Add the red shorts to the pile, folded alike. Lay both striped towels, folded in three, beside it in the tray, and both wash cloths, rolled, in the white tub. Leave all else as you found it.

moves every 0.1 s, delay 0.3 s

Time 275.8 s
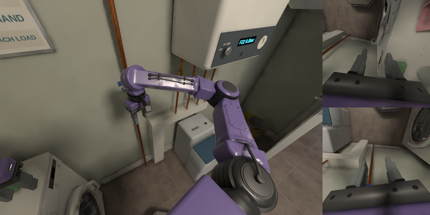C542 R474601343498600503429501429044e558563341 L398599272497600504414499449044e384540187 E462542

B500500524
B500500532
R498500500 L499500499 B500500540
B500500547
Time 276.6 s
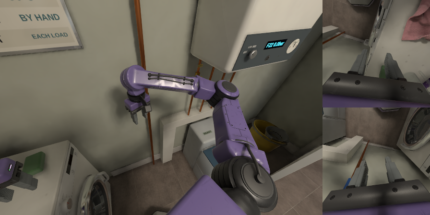C542 R474601343498600503429501429044e557563342 L398599272497600504414499449044e384541187 E462542

R499499499500499500500 B500500577
L500500499 B500500581
B499500584
B499500585
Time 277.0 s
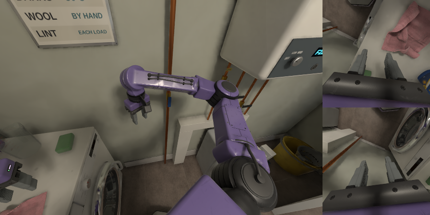C542 R473601343498600503429501429044e557563342 L398599272497600504414499449044e384541187 E462542

B500500586
B500500586
B500500586
B500500584
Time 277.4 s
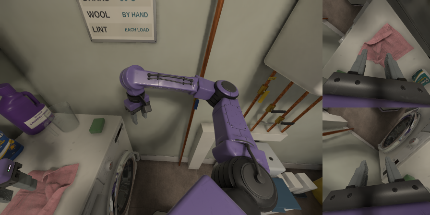C542 R473601343498600503430501429044e561563340 L398599272497600504414499449044e383541191 E462542

B500500581
B500500577
R501500500 B500500573
B500500567
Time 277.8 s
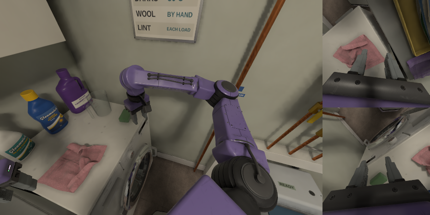C542 R473601343498600503430501429044e560563340 L398599272497600504414499449044e383541190 E462542

B500501561
B500501554
B500501548
R501500500 L501500501 B499501540
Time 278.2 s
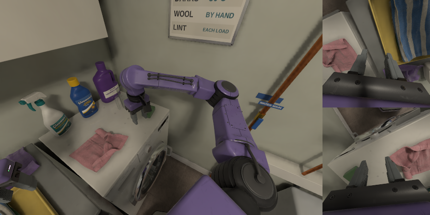C542 R474601343498600503430501429044e557563342 L398599272497600504414499449044e384541187 E462542

B500501531
B500501522
R501500501500501500500 B500501514
R502500501 L501500502
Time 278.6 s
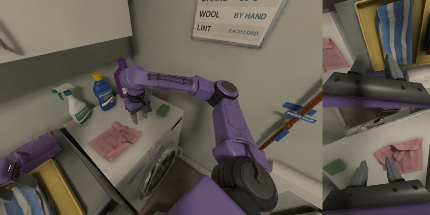C542 R474601343498600503430501429044e558563342 L398599272497600504414499449044e383541188 E462542

R502500501
hold
hold
hold
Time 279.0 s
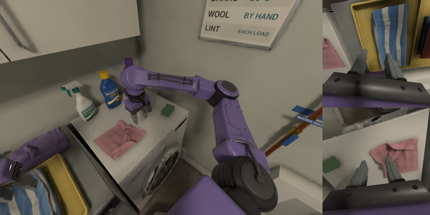C542 R474601343498600503429501429044e557563342 L398599272497600504414499449044e384540187 E462542

hold
B500500500 E503501
E522509
E552521
E585534
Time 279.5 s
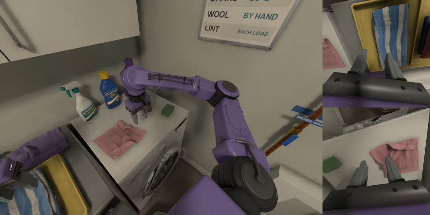C542 R475601343498600503429501430044e558563341 L398599273497600504413499450044e383540188 E462542

E605541
E606541
E584533
hold
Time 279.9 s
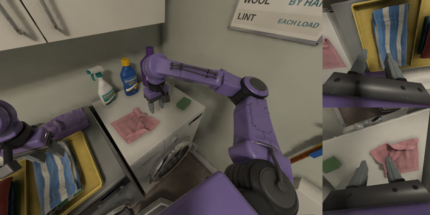C550 R514598347499600504410501457044e592560318 L418597305498600505402499481044e376538230 E482550

hold
hold
hold
hold
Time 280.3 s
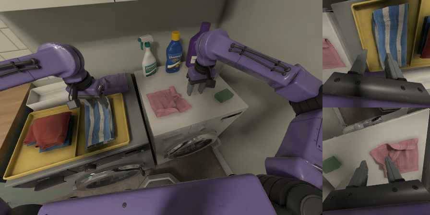C555 R539596342500600504402501478044e609559296 L437595323500600505400499504044e379536259 E494555

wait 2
R501502501500496500500 L507501503500503500500
R501504503500492500503 L515502506500506500496
R502506505500486500500 L526504511499511501500
R503508506500481499500 L534505514499515501494
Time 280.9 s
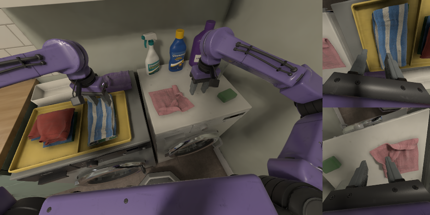C555 R540596342500600504402501478044e609559296 L438595324500600505400499505044e380536261 E495555

R503510507499478499500 L538506516499517501500e526495532
R502511507499477499500 L539507516500518501496e526498532
R501510506499477499500 L538508516500518501500e527501531
R501510506500476499500 L537509515500518501497e527502530
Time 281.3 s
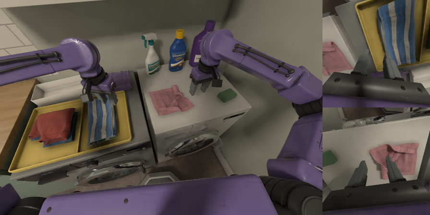C555 R541599344500600503410501457047e609561296 L449597328499600504403498522033e386533269 E495555

R501511506500476499500 L536509515499517501500e527504528
R501511506500477499500 L535509515499517500496
R501512506500477499500e498514503 L534510514499517500500
R500512506499477499503e497515504 L532511514500518500497
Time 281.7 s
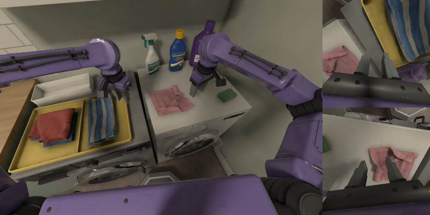C555 R541602346500600503422502437047e608564297 L460599333498600504408497539030e396534279 E495555

R499512505499477499500 L531511513500518501500
R499512505499477500500 L529511513500518501497
R499512505500477500500 L528512512499517501500
R499512505500477500500 L526512511499516500500e522515517
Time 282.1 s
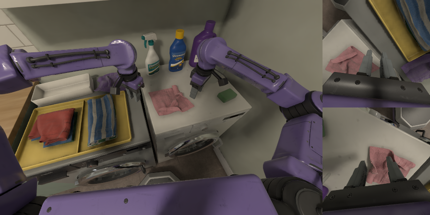C555 R541607348501600502445502417050e607569298 L472604338498600503419497559020e405536287 E495555

R498512504500477499500 L525512511499515500500
R497512504500476499503 L524513511499513499500
R496513504500476500500 L523513511499512499500
R497513504500477500500e496514502 L523515510499511498497
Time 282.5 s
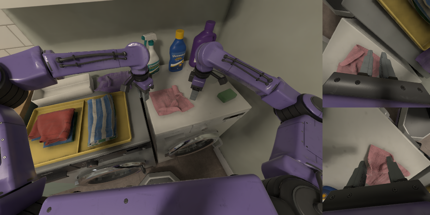C555 R541611350501600501469501405050e606573299 L481607342498600502432497573020e413540293 E495555

R497513504500477500500e495516502 L522516510499511498500
R496513504500477500500 L522516510498511498496
R495514504499477500500 L520517510498511499500
R495515503499477500500 L519518510498511499500
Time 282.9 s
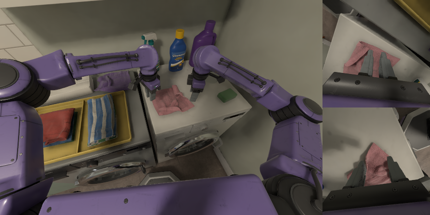C555 R540615351500600501495501400053e605577300 L488612346500600500442500581015e420545298 E495555

R495515503500477500500 L518519509499511499500e518521509
R495514503500477500503 L517519509499511498500
R494515502500477500500e494516501 L516519508499511498500
R494514503500477500500e493516501 L515519508499511498497
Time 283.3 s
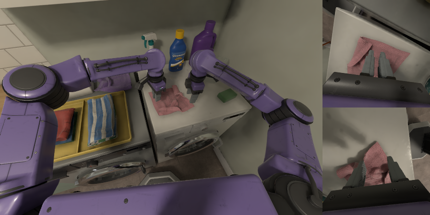C555 R538620352500600500522500402054e603581301 L495618349500600497453502588015e427550301 E495555

R495513502500480500500e493515501 L512517507499510499500
R496510502500484500500 L510514505499508499500
hold
R498503500 L503504501
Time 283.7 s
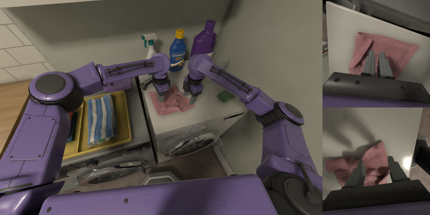C555 R536624353500600500543500410056e600586301 L499624351502600496463505593012e432557303 E495555

R499501500500499500500
hold
hold
hold
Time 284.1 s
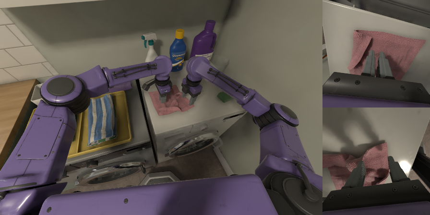C555 R536626353500600500551500414056e600588301 L501626352502600495467505594012e434559304 E495555

hold
hold
hold
hold
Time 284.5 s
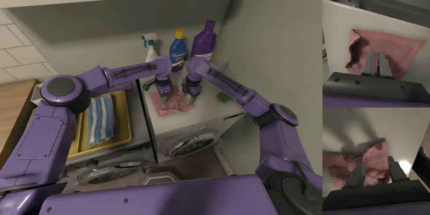C555 R536626353500600500551500414056e599588301 L501626352502600495466505594012e434559304 E495555

hold
hold
hold
hold
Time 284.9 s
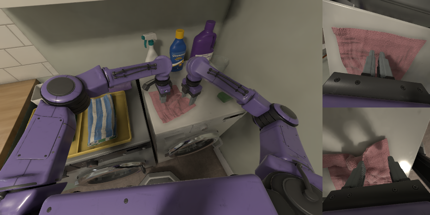C555 R536626353500600500551500414056e600588302 L501626352502600495466505594012e434559304 E495555

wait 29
R500500499500499500500 L502501491500499500507
R499500498500498500500 L505501482501498501519
R499502496500497500500 L509502470501496501500
R499503495500497500500 L512503462502495501512e492488497
R499505496500496500500 L513505460502494501500e493490497
R499505497500496500500 L512506463502494501512
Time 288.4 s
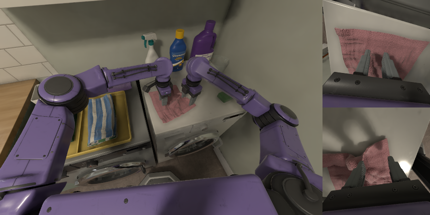C555 R535626352500600500553500415056e600588301 L503626346501600496464504593042e433557303 E495555

R499507498500496500500 L510507470502493501500
R499507498500496500500 L507507478502494501500
R500509498 L504508487501495500500
R500509499 L502509494
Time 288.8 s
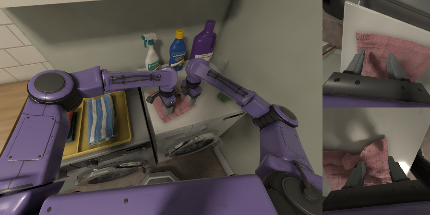C555 R535628352500600500556500417056e600589301 L506628336501600499458501591055e431553302 E495555

R500511499 L500511498
R500513500 L500513499
R500515500 L500515500
R500516500 L500516500e503511503
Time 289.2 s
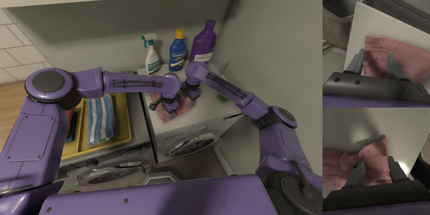C555 R535631351500600500558500419056e600590300 L507631332501600500454500589055e432553302 E495555

R500514500 L500514500e501509502
R500511500 L500511500e501509502
R499507500 L500507500
hold
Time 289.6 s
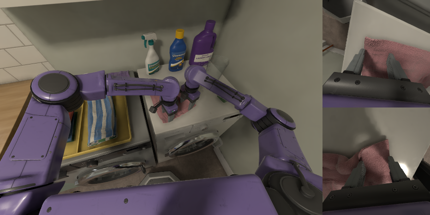C555 R535636351500600500558500419056e600593299 L507636332500600500454500589055e432556303 E495555

R500504500
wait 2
R500503500499499500495 L500503500499500501497
R500502500499499500490 L500503500499500501490
hold
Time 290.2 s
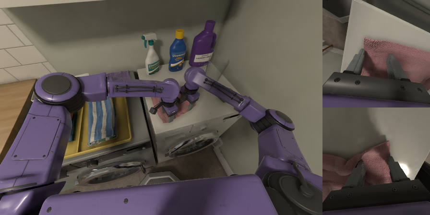C555 R535637352500600500558500418056e600593300 L507637333501600501454500589055e432557304 E495555

R500502501500500500500 L500502501500500500500
hold
R500502500500500500492 L500502500500500500494
hold
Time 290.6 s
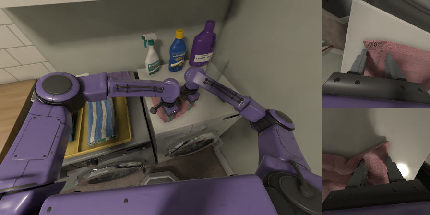C555 R535637351500600500558500419046e600593300 L507636332500600500454500589045e433556303 E495555

hold
hold
R500502500499500500494 L500502500500500500494
Re498505499
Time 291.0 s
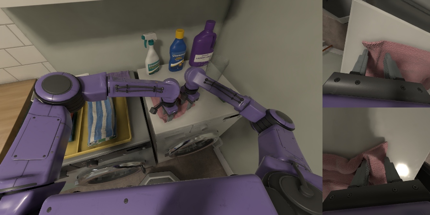C555 R535637351500600500558500419038e600593299 L507636332500600501454499589039e433556303 E495555

hold
hold
hold
hold
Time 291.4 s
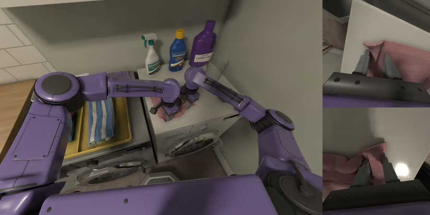C555 R535637351500600500558500419033e600594299 L507636332500600501454499589033e433556303 E495555

R500502500500500500494 L500503500499500500493
hold
hold
hold
R500502500500500500494 L500502500500500500494
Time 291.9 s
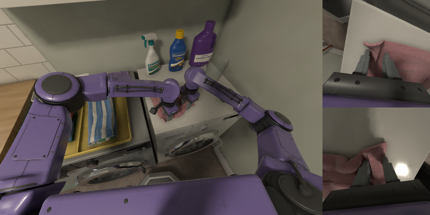C555 R535637351500600500558500419027e600594299 L507637332500600501454500589027e433556303 E495555

hold
R500502500500500500493 L500502500500500500493
hold
R501502501499500500492 L500502500499500500492
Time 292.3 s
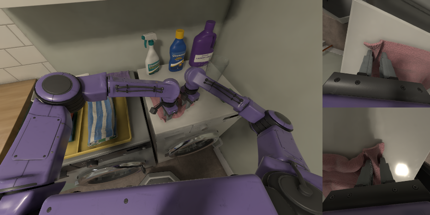C555 R535637351500600500558500419021e600594299 L507637332500600500454500589022e433556303 E495555

R501502501499500500492 L500502500499500500492
R500502500499500499494
R500502500500500499494 L500502500500500500500
R500502500500500500495
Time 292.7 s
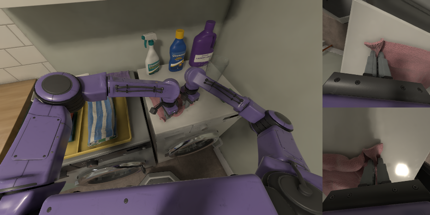C555 R535637351499600500558500419011e600594299 L507637332500600500454500589007e433556303 E495555

R500502500500500500495
hold
hold
hold
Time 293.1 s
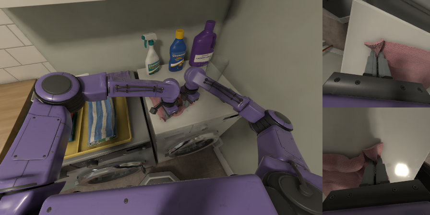C555 R535637351500600500558500419007e600594299 L507637332500600500454500589007e433556303 E495555

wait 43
R501498500500501500500 L499498501500501500500
R501493500500502500500 L499493501
R502485499500504500500 L498485501500502500500
R502478497500505500500 L497478500500502500500
R502472495500505500500 L496472499500503500500e493488497
R502469494500505500500 L495469498500503500500e492487496
